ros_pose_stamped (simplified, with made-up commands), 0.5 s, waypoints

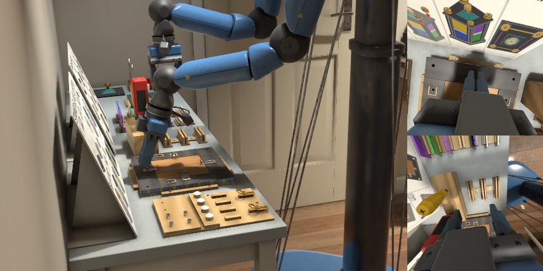R 474 -139 185, -1 0 -100, -99 -16 1, 64. L 555 130 52, 34 4 -94, 13 -99 0, 8. Base. Camera 525 1508 585, -9 -94 -33, -99 11 -5
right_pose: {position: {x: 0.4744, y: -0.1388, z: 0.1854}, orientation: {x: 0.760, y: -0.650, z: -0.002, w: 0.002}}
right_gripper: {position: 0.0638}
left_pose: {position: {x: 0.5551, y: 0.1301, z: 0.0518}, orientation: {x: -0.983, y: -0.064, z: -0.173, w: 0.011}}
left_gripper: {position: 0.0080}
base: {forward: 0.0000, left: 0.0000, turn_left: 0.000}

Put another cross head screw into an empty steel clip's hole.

right_pose: {position: {x: 0.4745, y: -0.1386, z: 0.1854}, orientation: {x: 0.760, y: -0.650, z: -0.002, w: 0.002}}
left_pose: {position: {x: 0.5546, y: 0.1297, z: 0.0450}, orientation: {x: -0.983, y: -0.063, z: -0.173, w: 0.015}}
left_gripper: {position: 0.0000}
base: {forward: -0.0002, left: 0.0001, turn_left: 0.000}
